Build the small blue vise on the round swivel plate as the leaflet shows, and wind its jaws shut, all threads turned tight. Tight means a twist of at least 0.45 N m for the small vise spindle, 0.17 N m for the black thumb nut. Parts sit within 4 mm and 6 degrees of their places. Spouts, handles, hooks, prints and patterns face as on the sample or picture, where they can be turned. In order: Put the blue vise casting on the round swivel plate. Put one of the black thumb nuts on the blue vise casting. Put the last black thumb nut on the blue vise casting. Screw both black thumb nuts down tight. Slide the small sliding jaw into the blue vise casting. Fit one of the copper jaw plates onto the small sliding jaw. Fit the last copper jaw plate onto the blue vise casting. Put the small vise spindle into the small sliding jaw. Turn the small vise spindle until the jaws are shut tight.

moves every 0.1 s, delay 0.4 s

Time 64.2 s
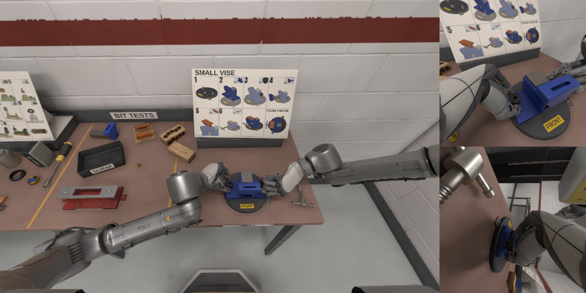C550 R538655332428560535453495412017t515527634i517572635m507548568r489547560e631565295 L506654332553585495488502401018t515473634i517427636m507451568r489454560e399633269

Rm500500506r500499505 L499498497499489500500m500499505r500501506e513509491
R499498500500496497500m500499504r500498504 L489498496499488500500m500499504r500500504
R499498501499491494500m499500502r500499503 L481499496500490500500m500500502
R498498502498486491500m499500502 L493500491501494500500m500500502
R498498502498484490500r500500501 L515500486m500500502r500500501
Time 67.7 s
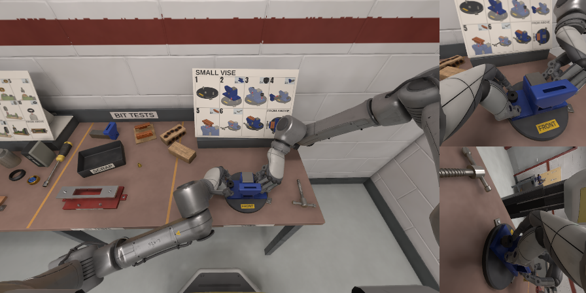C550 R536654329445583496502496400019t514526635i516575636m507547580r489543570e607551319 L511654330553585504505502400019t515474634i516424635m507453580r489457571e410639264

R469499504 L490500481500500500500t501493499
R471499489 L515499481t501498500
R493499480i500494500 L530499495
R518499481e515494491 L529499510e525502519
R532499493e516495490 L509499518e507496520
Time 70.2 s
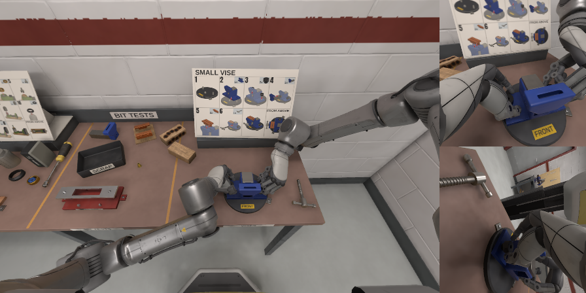C550 R539654330444583496502496400023t514522635i516574635m507547580r489543571e608551318 L511654333553585504505502400018t515473634i516425635m507453580r489457571e411639265

R471499489i500497500 L515499482
R494499480i500493499 L530499495t500499500
R518499481i500498500 L529500510t500501500
R531499493 L509500518e507496519
R528499508t500501500 L484498517e485491512
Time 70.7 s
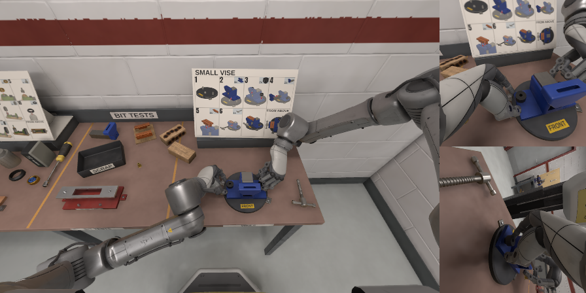C550 R535654334444583495502496400019t515527634i516578636m507547580r489544571e605552321 L504654329553585504505502400018t515473634i516425635m507453580r489457571e403638261

R506499517t501505499 L471498503e474492497
R482499518 L473499490t501497500e477496487
R471499504 L491500489t501493499e493500492
R475499490 L511500494
R494500489i500494499 L515500498t500499500
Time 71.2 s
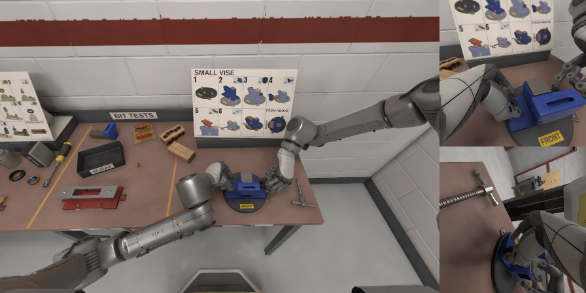C550 R542654332444583496502496400019t514526635i517575636m507547580r489544571e608551318 L507654335553585504505501400025t514480635i516425635m507453580r489457572e408638266

R513499494 L507499499
R515499498i500499500
hold
hold
R499499500
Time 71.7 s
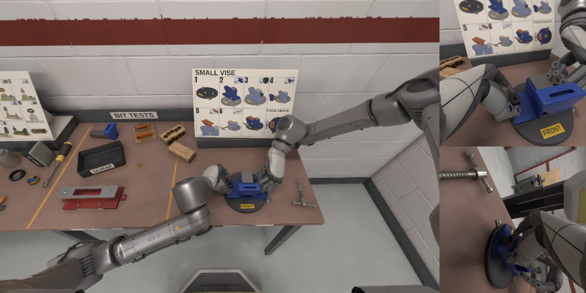C550 R536654332444583496502496400018t515527634i517575635m507547580r489544571e606552320 L506654331553585504505502400018t515473634i516425635m507453580r489457571e407639263

hold
hold
R500499499
L500500499
R500499499
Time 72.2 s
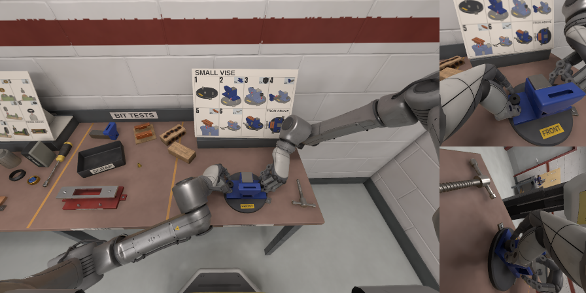C550 R538654332444583496502496400018t515527634i517575636m507547580r489544571e607552319 L506654331553585504505502400018t515473634i516425635m507453580r489457571e407639263

hold
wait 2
R487499499e490500506 L488499499
R479499497 L479499497
R492499490 L492499491
R515498486 L515499486
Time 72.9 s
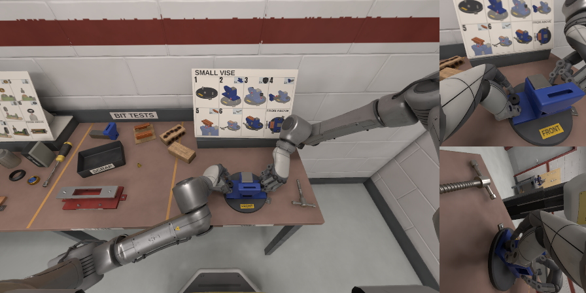C550 R538654332444583496502496400018t515527634i517575636m507547580r489544571e607552319 L507654331553585504505502400018t515473634i516425635m507453580r489457571e407639263

R530499494 L530498496e527506509
R529499509 L530499509i500502500e525501519
R508500518 L508500518i501507499
R483500518 L483500518i500502500
R468499503 L468499504
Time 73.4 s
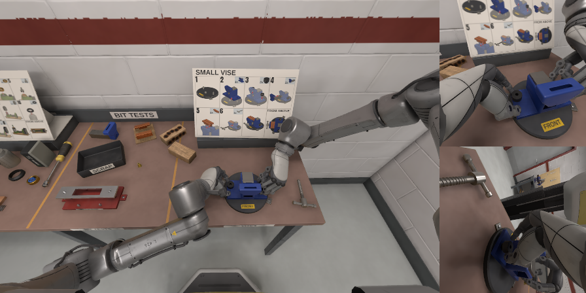C550 R538654329444583496502496400023t514522635i517575636m507547580r489543571e607551319 L507654328553585504505502400021t515473634i515419636m507453580r489457571e406639260

R470498488 L469499488
R491498480i499493499 L490499480
R517499481i499498499 L516500481e513507495
R532499493 L532499495e526506510
R530500508 L530499509
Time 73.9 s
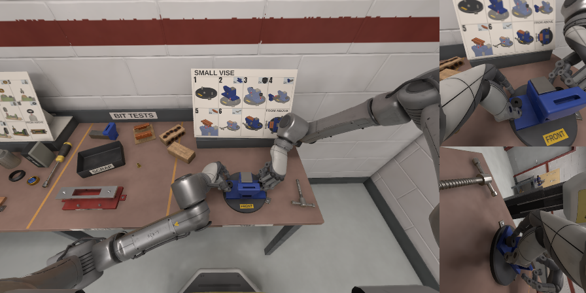C550 R534654333444583495502496400019t515526634i517576636m507547580r489544571e604553321 L502654333553585504505502400020t514475634i516425636m507453580r489457572e404638262

R508500517i500501500 L509499517
R483499518e481506512 L483500518
R468499504e479504513 L468499504
R470498488i500498500e488499507 L469499488t500499500
R491498480i500493500 L489499480t501494499
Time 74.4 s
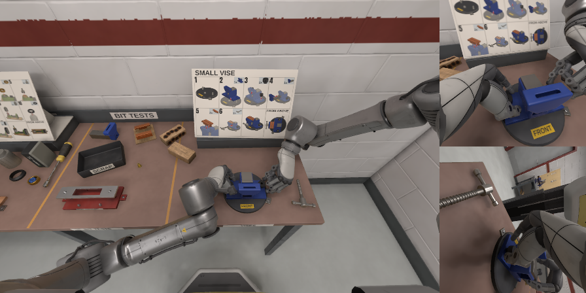C550 R542654333444583496502496400018t515526634i516574635m507547580r489544571e608552318 L511654333553585504505502400018t515473634i516425636m507453580r489457572e410639265

R516499481i500497500 L516500481
R531500493i500499500 L531499495t500499500
R530499509t500501500 L530499509e525503520
R509499518t501506499 L510500517
R483499518 L483499518
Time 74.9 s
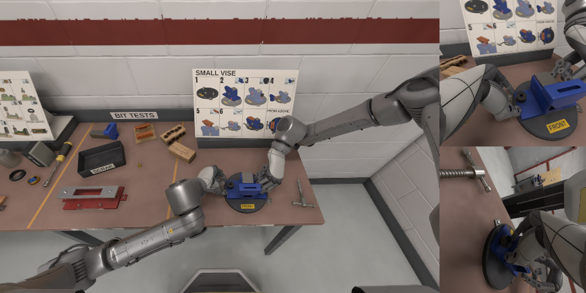C550 R537654330445583496502496400019t514525634i516575636m507547580r489543570e607552319 L505654329553585504505502400019t515473634i516423636m507453580r489457572e407639259

R467499503t500501500 L468499504
R469498488t500499500 L469499488
R488499480i499494499 L489499480
R515499481e515494491 L515499481e512506495
R532500493e516495490 L532499495e526506510
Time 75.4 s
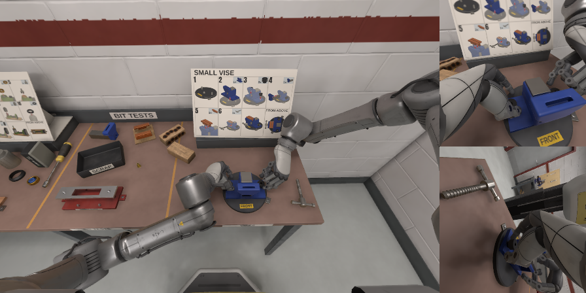C550 R537654335444583495502496400020t515527634i517580636m507547580r489544571e604553320 L505654334553585504505501400024t514479635i516425636m507453580r489457572e406638264

R530499508 L530499509
R510500518t501506499 L510500517
R484499518t500502500 L483499518
R468499503 L468499504
R469498488i499499500 L469499488
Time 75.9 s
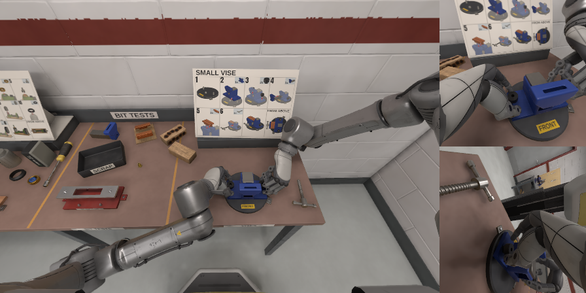C550 R541654330444583496502496400022t514523634i517575635m507547580r489543571e608551318 L510654330553585504505502400020t515474634i516422636m507453580r489457572e409640261

R488498480i499494500 L489499480e490500487
R515499481 L515500481e512505496
R532500493i500499500 L531499495
R530500508 L530499509
R509500518 L510500518
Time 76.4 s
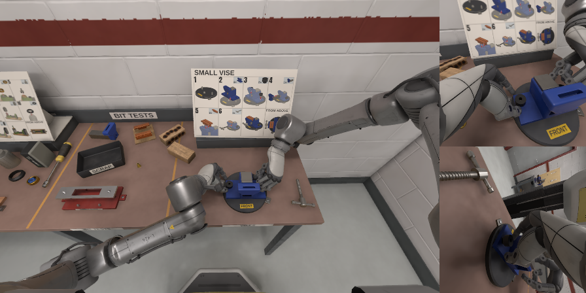C550 R534654332445583496502496400019t515526634i516576635m507547580r489543570e605552321 L503654330553585504505502400019t515474634i516425636m507453580r489457572e404638260

R484499518e480506513 L484500518
R470499504500497499500e477503514 L470499504500497499500
R472498490501494500500e481499511 L471499489500493500500
R486498490501489500500e484500509 L486500487500488500500t501494499
R505499496500484500500 L506500492500484500500
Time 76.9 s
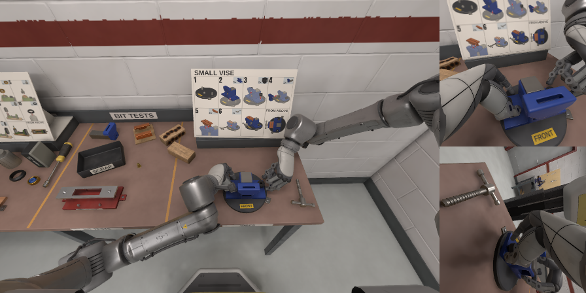C550 R539655335444583495502496400020t515526634i517576636m507547580r489544571e605553320 L508654334553585504505501400020t514475635i516425636m507453580r489457572e409639264

R513502501500481500500 L515501496500483501500
R509501501500481500500e483507508 L513500498500483501500e535510490
R503500501500481500500e482509508 L506501497501484500500
R499499500500481499500 L501500497501484500500
R497499500500481499500 L500499497500484500500
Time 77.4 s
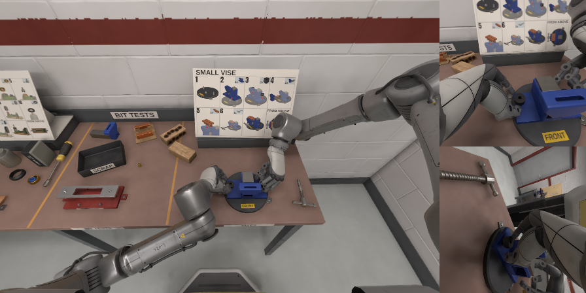C550 R537654333446583484524496403019t515526634i517575635m507547580r489544571e598552324 L505654331551585515526501403018t515473634i516425636m507453580r489457572e416643255

R498500501500483499500 L501499498500486500500
R499500501500489500500 L501500498500491500500
hold
hold
hold
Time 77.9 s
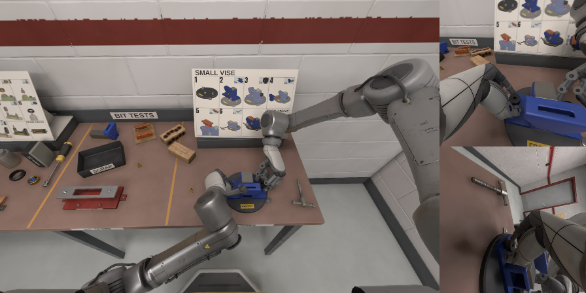C550 R538655333454583467554496416019t515526634i517575635m507547580r489544571e589554328 L507654331545585528552501414018t515473634i516425636m507453580r489457572e430647249

hold
Rt500501500i499498500 Lt500499500i500502500
Rt501505500i500495500 Lt501496500i500506500
Ri500495500
Rt501504500i500494500 Lt501496500i500506500
Rt501504500i500497500 Lt501496500i500501499
Rt500499500
Rt501515495i502482494m500500499r500500498 Lt501492498i502512497r500500499
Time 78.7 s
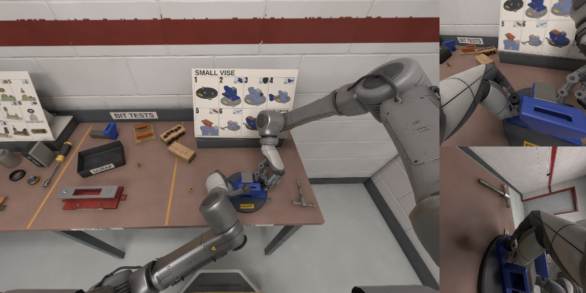C550 R538655333456583465557496418016t515528634i516574636m507547580r489544571e587554329 L507654331544585530554501416016t515472634i516427636m507453580r489457572e432647248

Rt503532487i506467485m500500496r500500497 Lt502476491i505529490m500500497r500500497
R499499499t505543479i509457477r500500497 Lt504462482i508542480
Rt505541479m500500497r500500497 Lt505458479i508545476m500500496r500500497
Rt505541480i509458477m500500497r500500497 L500498499t505459479m500500497r500500497
R500499498500503500500t505540480m500500497r500500497 L499498499500503500500t505459479m500500497r500500497
R500499498500506500500t505540480m500500497r500501497 L499498500500506500500t505460480m500500497r500500497
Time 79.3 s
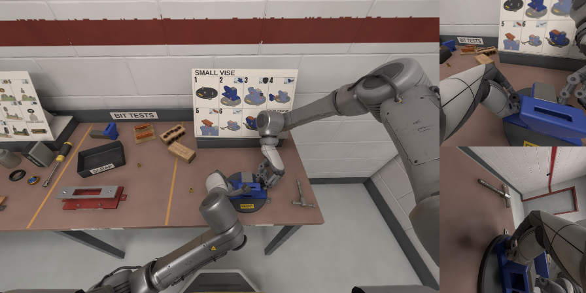C550 R538655333456582465557496418009t516533633i516569635m507547577r489544569e587554329 L507655331544585530554501416009t516467634i518431636m507453578r489457570e432647248

R500499498500512500500t505541480m500500497r500501497 L499498501500512500500t505460480m500500497r500499497e479496511
R500499497501516499500t505541480m500500497r500501497 L498499501500516500500t505460480i509544476m500500497r500499497
R501499497500519500500t505541480m500500497r500501497 L498499501500519499500t505459479m500500497r500499497
R500499497500520500500t505541479m500500497 L499499501500520499500t505460479m500500497
R500499497500520500500t505542479m500501498r500501498 L499499502500520500500t505460479m500499497r500499498e466488522
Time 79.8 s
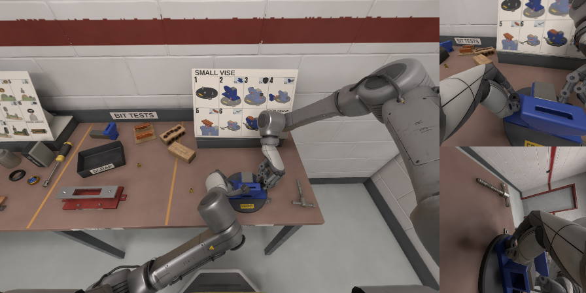C550 R538655333454582468552496415008t516534633i516569635m507547573r489544564e590554327 L507654331545585527549501413008t516466634i516431635m507453573r489457565e428646250

R500499498500520500500t505542479m500501498r500501499 L499499502500520500500t505460479
R500499498500520501500t505542479i508459478 L499499502500520499500t505459479m500499499r500498499
R500499497500521501500t505542479 L499498502500521499500t505459479
R500499497500521500500t505542479 L499498502500521500500t505459479
R500499498500520500500t505542479 L500499502500521500500t505459479
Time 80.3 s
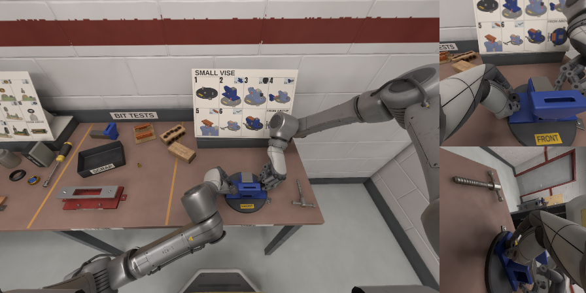C550 R538655332446583485522496402009t516533634i517568635m507548569r489546560e602555322 L507655331551585511518502402009t516466634i516431635m507452568r489455561e412641259

R500499498500520500500t505543478 L500499502500521499500t505459479e472474532
R499499498500521501500t505543478 L500499502500521499500t505459479
R500499498500521501500t505543478 L500499502500521500500t505459479
R500499498500520500500t506543479i507460479 L498498503500520500500t505460480
R500499499500516500500t506543478 L497498503500515500500t505460479
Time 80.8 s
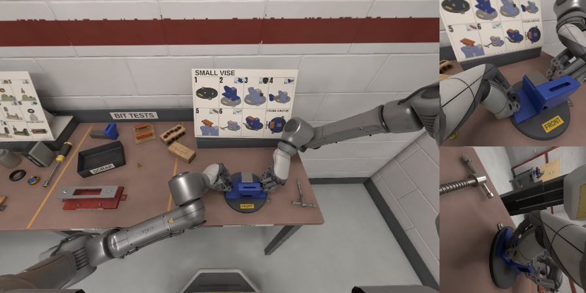C550 R538655332444583502491496401009t516532634i518568635m507548568r489546560e611555316 L507655332552585494487501401009t516467634i516431635m507452568r489453560e401634268

R500499499501512500500t506543478 L496498503500511500500t505460479i509542477
R501499500501507500500t506544478 Lt505460479
Rt506543478 Lt505460479
Rt506543478 Lt505460480
Rt506543478 Lt505461480
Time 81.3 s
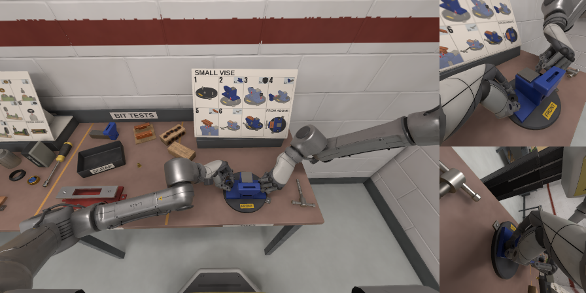C550 R537655332448583520459496409009t516532634i518567634m507548568r489546560e621556308 L508654331548584477455502411008t516466633i516432635m507452568r489453560e391621284

Rt504533486i505469486 Lt503470487i506533485
Rt501512497i501489497 Lt501489497i502512497
R502498499t500499500i500501500 Lt500501500i500499500
R502498499e500498500 L495497503
Re498498502 L495497502t500499499i499500499
R500498500500497500500t500500499i500499500 L496498501500497501500t500498499i499500499
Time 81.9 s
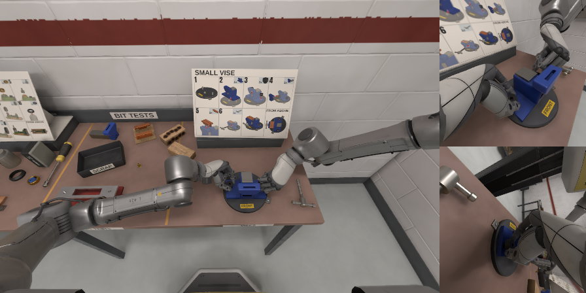C550 R537655332448583522455496411009t516532634i518568635m507548568r489546560e622556307 L508655331548584475452502413007t516465633i517433635m507452568r489453560e390620284

R500498500500493500500t500498499i500501499 L497499500500493500500t500499499i500498500
R500499500500487500500t499494500i500504500m500499504r500499503 L498499499500487500500t499504499i500495500m500501503r500501503
R499499500500483500500i499506500m500499506r500498506 L499500497501483500500t499505500i500493501m500502506r500503506
R499499501500481500500t499497501m500500507r500497507 L499500497501481500500t499505500i500496500m500502508r500503507e519528474
R499499501500481499500i499502500m500500507r500498507 L500501497500481500500t500502501i500499500m500500507r500502507
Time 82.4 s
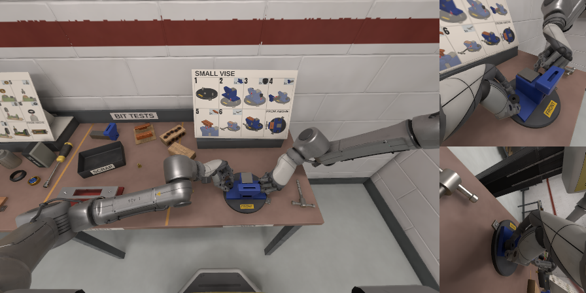C550 R538655332448583520459496409014t515530633i517572635m507548568r489546560e621555308 L507655332548585477455501410013t515470634i516429635m507452568r489453560e391621283

R500500501500481499500t500501500i500499500m500500506 L500500497500480500500t500500501i500502500m499499506
R499500502500481499500i500497500m500499504r500500503 L500500496500480500500r500500503
R499500501500481500500m500500502e474501518 L500500496500480501500i500501500
R498499501500481500500m500500501 L500500497500481501500m500500501r500500501e528517479
R499499501500481499500r500500501 L500500497500481500500
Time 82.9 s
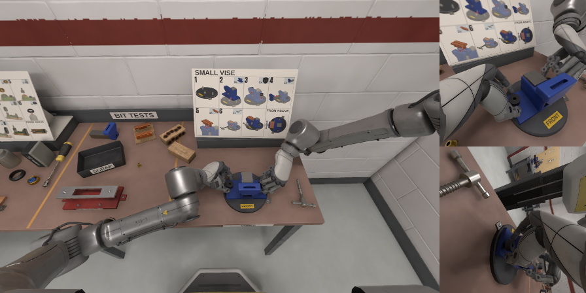C550 R538654332444583503490496401021t514525634i516578635m507547578r489543569e612555315 L507654332553584494486501401020t514475634i516424635m507453578r489457570e400633269

R499499501500481499500 L500500497501480500500
R499500500500481499500 L500500496501480500500e532513482
R498500501500481500500 L501500497500481501500e531510486
R498500502500481500500 L501500497500481500500
R498500501500482499500 L501500497500481500500
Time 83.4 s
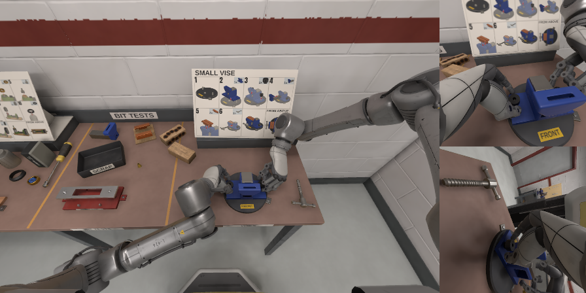C550 R538655333445583486520496402019t515526634i516575635m507547580r489543571e603554321 L506654331553584510516501401019t514474634i517424635m507453580r489457571e411641259

R498499500500485499500 L501500497500484500500
R498499500501489499500 L501500498500489501500e518503497
R499499499501494500500
R499499499500498500500 L499499499500498500500
R500499499
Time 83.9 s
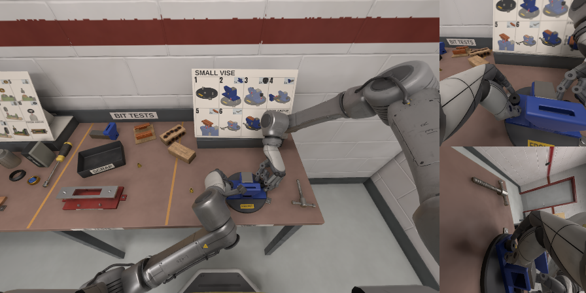C550 R538655333454582467553496415019t515526634i516575635m507547580r489543571e589555328 L507654331546584528550501414019t514474634i517424635m507453580r489457571e430647248

hold
Rt500501500i500499500 L500499499t501498500i500501500
Rt501504500i500496500 Lt501495500i500504500
Lt501495500
Rt501504500i500495500 Lt501495500i500504500
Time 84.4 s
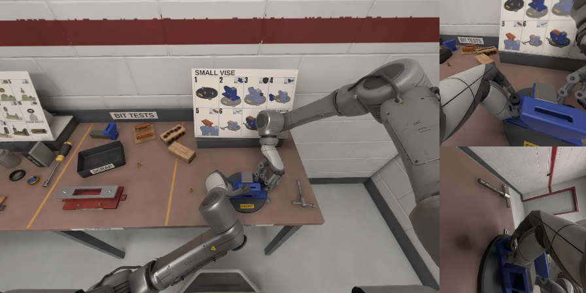C550 R538655333456583465557496418019t515526634i516575635m507547580r489543571e587555328 L506654331544585530555501416019t514474634i517424635m507453580r489457571e432647248

Rt501503500i500495500 Lt501496500i500504500
Rt501503500i500498500 Lt501496500i500505500
Rt500507498i501492498r500500499 Lt501492498i501509498
Rt502524492i504475491m500500497r500500497 Lt503475491i504525491m500500497r500499497
Rt504539482i507462481 Lt505461481i507538481r500500497
Rt505542480i508459478m500500496r500500497 Lt505458478i507541478m500500496r500500497
Rt505542479i508458477m500500497r500500497 Lt506457478i508542477m500500497r500500497
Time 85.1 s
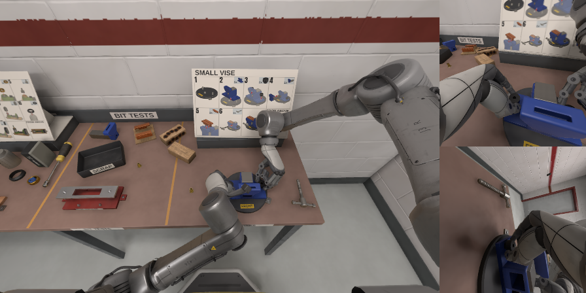C550 R538655333456583465557496418012t515531634i516571636m507547580r489543571e587555328 L507654331544585530555501416011t516468635i517429636m507453580r489457571e432647248

R500499499500503500500t505542479m500500497r500500497 L499499500500503500500t505458478m500500497r500500497
R501499499500507500500t505541479m500500497r500500497 L499499500500507500500t505458478m500500497r500500497
R501499498500512500500t505541480i508458477m500500497r500501497 L499499501500512500500t505458478m500500497r500499497
R501499497500516500500t505541479m500500497r500501497 L498499501500516500500t505458478m500500497r500499497
R501499497500519500500t505541479m500500497r500501497 L498499502500519500500t505458478m500500497r500499497e467492517
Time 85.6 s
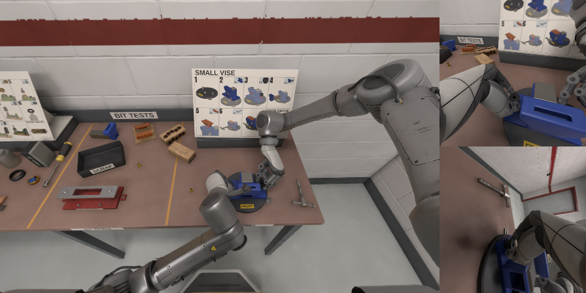C550 R537655333456583465557496418008t516533633i517569635m507547575r489543567e587555328 L507654331544585530554501416008t516465634i517430635m507453575r489456567e432647248

R501499497500520500500t505542479i508459478m500500497r500501498 L498499502501520500500t505458478m500500497
R500499498500520500500t505542479m500501498r500501498 L498499502500521499500t505458478m500499497r500499498
R500499498500521500500t506543478i507461479m500501498r500501499 L499499502500521499500t505458478
R500499498500521500500t506544478m500501499r500502499 L499499502500521500500t505458478m500499499r500498499e465483526
R500499499500521500500t506544478 L496499502500521500500t505459479
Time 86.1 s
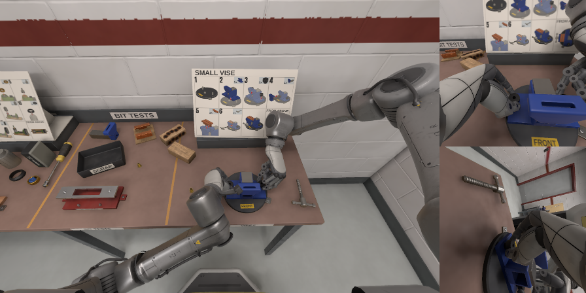C550 R538655332448583479532496405009t516532634i518567634m507547570r489545562e598555324 L507655331550585516529502404008t516466634i516430635m507453570r489455562e419644254

R500499499500521500500t506544478i506463481e522500486 L496499502500521500500t505459479
R500499499500521500500t507545477 L496499503500520500500t505459478
R496499499500517500500t506544478 L495499502500516500500t504459479
R496498499501512500500t506544478 L492498502500510500500t505460479i508539480
Rt506544478 L492498502500505500500t505460479
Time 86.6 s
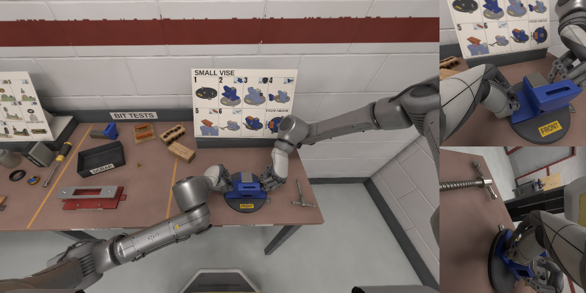C550 R538655332444583497499496400009t515532634i518566634m507548568r489547560e609555318 L507655331553585498494501400007t516465634i516431634m507452568r489453560e403636266

R495499501500503501500t506544477 Lt505461479i508539479
Rt506544477 Lt505461479
Rt506544477 Lt505461479
Rt504534486i504471487 L492498503t503470486i506531486
R494498501t501512497i501490497 Lt501489497i502511497
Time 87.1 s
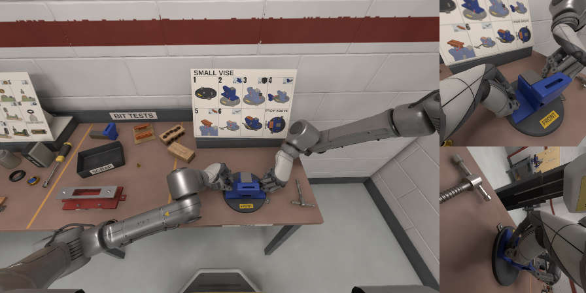C550 R538655332445583507482496402009t516532634i518566634m507548568r489547560e613555314 L507655331552584489478501402004t517462633i517432634m507452568r489453560e397632272

Rt500499500i499500500 Lt500500499i500499500
R495497501i499501500 L492497502t500500499
Rt500500499 Lt500499499
R496497501501501500500i500500499 L496497501501501500500i500500499
R498497500t499498500i500501500 L497497501t500499499i500499499
R501495500t499493500i500506500m500499504r500499503 L496495500t499504499i500494500m500501504r500502503
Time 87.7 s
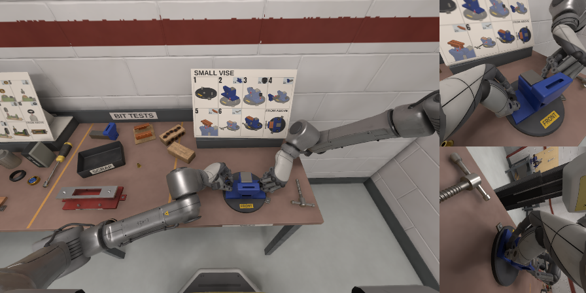C550 R538655332444583506482495402011t515530634i519567634m507548568r489547560e613555314 L507655331553584489478501402008t516465634i517431635m507452568r489453560e397631272

R504492499t499492500i499511501m500499507r500497506 L494491501t499510500i500489501m500501507r500503507
R509485498t499495500i498510501m500498508r500497507 L490485501t499510500i500492501m500502508r500503507
R513480497i499505501m499500507r500498507 L487479502t499506501m500500507r500501506
R516476496i499499500m499500505 L484476502t500501500i500501500m500500505r500500504
R515477496r500500503e510482491 L485476502i500502500r500500503
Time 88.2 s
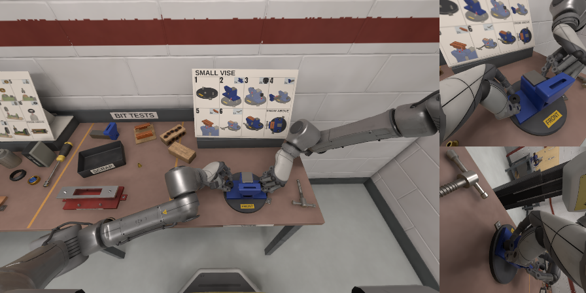C550 R538653332444583508481496402019t515526634i518574634m507547570r489546562e616553313 L506653332552585489477502403016t515471633i517425635m507453570r489454562e396630272

R511482497t500501500i500497500m500500502e506487494 L488482501t500499500i500502500m500500502
R506488499i500498500r500500501e503491497 L493488501
R503494499 L496495500r500500501
hold
hold
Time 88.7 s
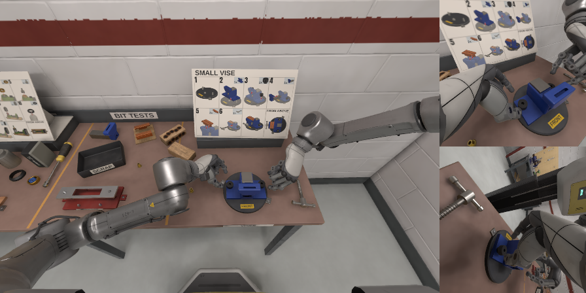C550 R545643331445583508481497402025t514522634i516580635m506547579r489543570e621545308 L499642333552585490477502403025t514478634i517420635m507453579r489456570e390625276

hold
Lt500501501i500499501m500500501
Lt499507502i501490502m499499510r500501505
Lt497519502i503480502m498486536r499499526
Lt496527499i506473499m498456550r498471553
Lt496524497i505479497m500443541r498441552
Li505488497m501455517r500440530
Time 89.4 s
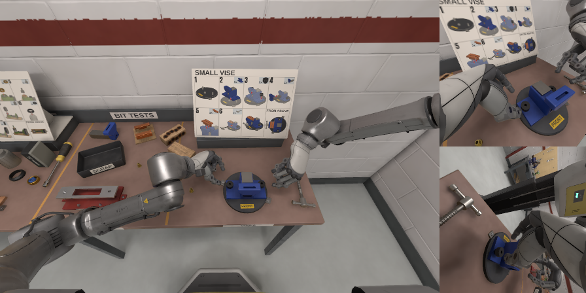C550 R547641331444583508481496402023t514523634i517579635m507547580r489543571e622544307 L498641333552585489477502403026t514478634i517420636m507453581r489456572e389624276

Li503495499m502474502r502465507
Lm501488500r501483499
Lr500490499
Lr500493499
L497499500499499501500t501495501i500504501m500505500r500504499
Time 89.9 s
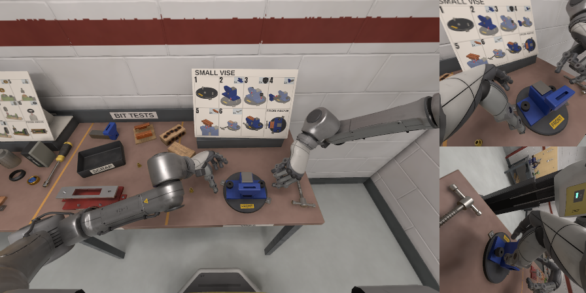C550 R547641331444583508481496402023t514523634i517579635m507547580r489543571e622544307 L498641333552585489477502403100t509509633i524389635m506396636r488400633e389624276

L493499502499498501500t501491501i500508501m500509500r500509499
L487498506499496502500t502489500i500510500m500511499r500511500e494493504
L479498510498493504500t502490500i500510500m500511500r500510500
L469498516497490506500t502491500i500509500m500510500r500510500
L461498520496487508500t502491500i500510500m500511500r500511500
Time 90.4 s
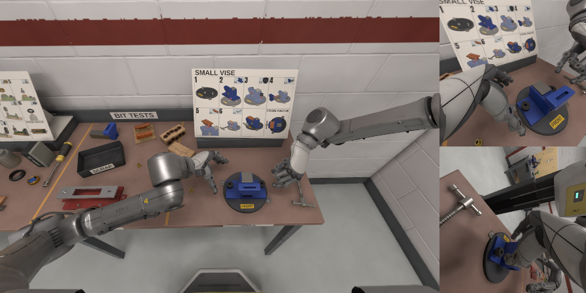C550 R547641331444583508481496402023t514523634i517579635m507547580r489543571e622544307 L497641334552585489478501402100t509507634i525390636m506391636r489391631e388623276

L455498523496485509500t502490500i500510500m500511500r500510500
L452498524496483510500t501496500i500509500m500505500r500505500e487484507
L450498524497483510500t501496500i500503500m500504500r500504500e487484507
L451497525497482510500t500499500m500501500r500502500e489485508
L451497525497482509500t500491499i500503499m500503499
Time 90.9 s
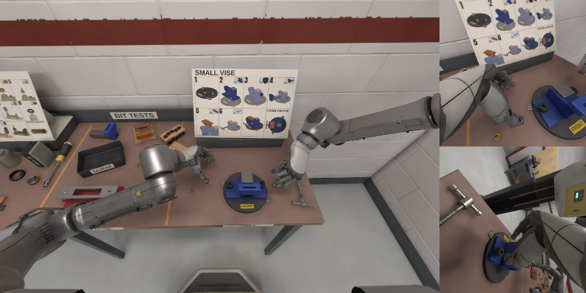C550 R547641331444583508481496402023t514523634i517579635m507547580r489543571e622544307 L483640342545589493495494400067t512491634i525407636m506408635r489408631e383618278

L451498525498482509500t500499500i500501500m500501500
L451499525499482509500t500497500i500502500m500502500
L451498525499482509500t500502500i500499500m500500501
L451498525499482509500t500501500i501500500e496489509
L451498525500481509500i501500500m500499500e497489510
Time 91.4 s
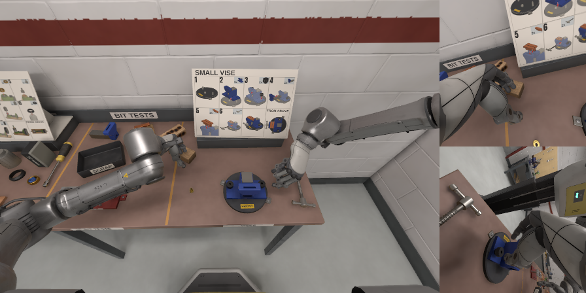C550 R547641331444583508481496402023t514523634i517579635m507547580r489543571e622544307 L457640355532595499527490404052t513483634i525414635m506414635r489414631e377611281

L452498525501481508500i500501500e499491509
L452498525502481508500i499500500e501492509
L451499525502481508500e502493510
L451499525503481508500e503494511
L451498525503482507500e504494512
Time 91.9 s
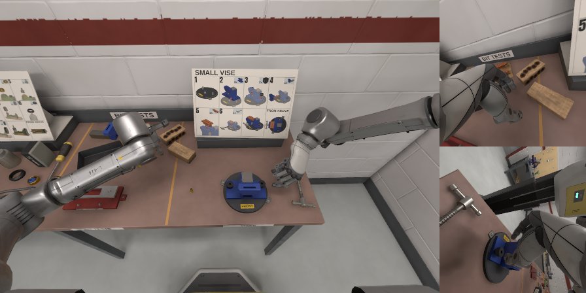C550 R547641331444583508481496402023t514523634i517579635m507547580r489543571e622544307 L434640367518598504554494416053t513484634i525414636m506414636r489414631e375606283

L451498524504482507500e506495512
L451498525504481507500e508494514
L452499525505481507500e510494516
L453499525506481506500e511494517
L454500524506482506500e513495518
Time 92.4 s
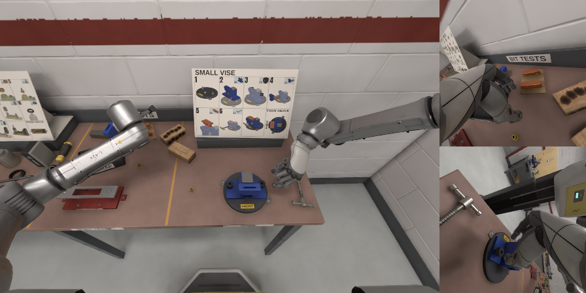C550 R547641331445583508481496402023t514523634i517579635m507547580r489543571e622543307 L406639382502599512581505441054t513484634i524414636m506414635r489414631e376602288

L458499521506484506500e513494518
L465499518505487505500
L474499513504491503500
L483498508503494502500
L491499504502496502500
